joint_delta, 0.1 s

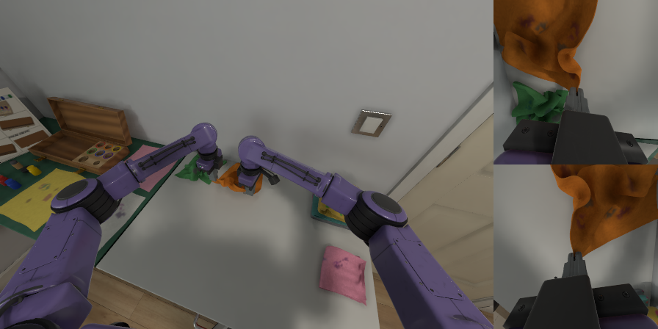R joints 76 6 100 70 -69 -113 29, 539 35 890, 1 0 -100, 94 -34 1, 2. L joints 76 35 102 78 -66 -111 -32, 592 188 893, 1 0 -100, -94 33 -1, 2. Torso joints 737. Base. Head 6 46. Camera 132 8 1455, 69 7 -72, 10 -100 0

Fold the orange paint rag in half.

R540548500608583447569498 L541554495599574440594499 B500500500
